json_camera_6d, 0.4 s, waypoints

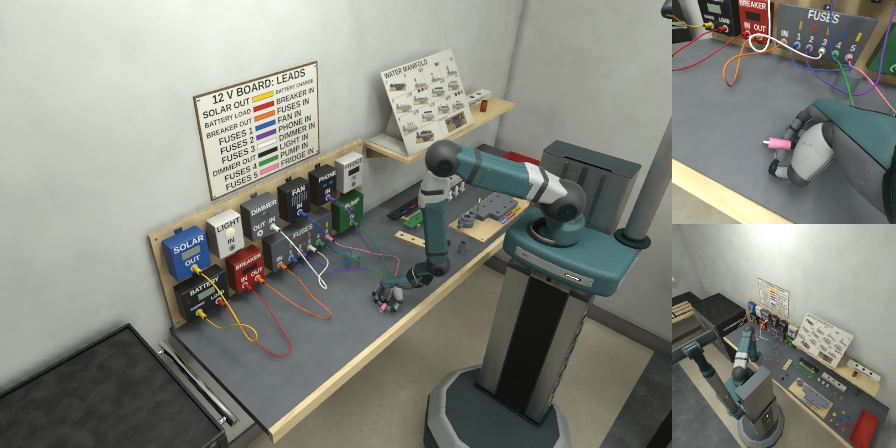R 150 274 1556, -33 93 15, -72 -35 59, 5, tips 17 31 107, 18 59 107, 7 43 74. Base. Camera 1951, 0 -82 -57
{"arm": {"position": [0.150, 0.274, 1.556], "rotation": [-0.607, -0.089, -0.790, -0.722, -0.352, 0.595], "gripper": 0.005, "thumb": [0.017, 0.031, 0.107], "index": [0.018, 0.059, 0.107], "middle": [0.007, 0.043, 0.074]}, "base": [0.000, 0.000, 0.000]}

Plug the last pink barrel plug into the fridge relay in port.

{"arm": {"position": [0.151, 0.272, 1.553], "rotation": [-0.611, -0.089, -0.787, -0.721, -0.347, 0.600], "gripper": 0.000, "thumb": [0.020, 0.048, 0.098], "index": [0.020, 0.047, 0.100], "middle": [0.007, 0.043, 0.068]}, "base": [0.000, 0.000, 0.000]}
